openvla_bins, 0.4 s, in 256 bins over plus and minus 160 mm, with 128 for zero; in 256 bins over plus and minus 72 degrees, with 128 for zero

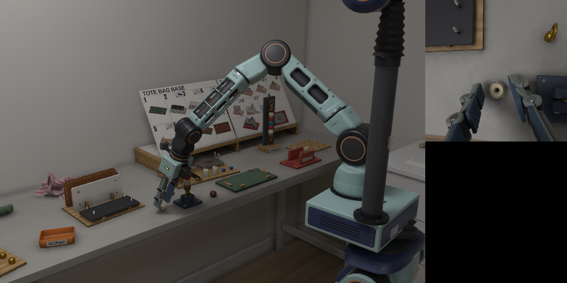R -168 196 1501, -33 81 48, 55 -24 80, 40. Base. Camera 677, -1 -95 -30

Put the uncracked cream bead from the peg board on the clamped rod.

128 76 111 128 129 128 73 128 128 128
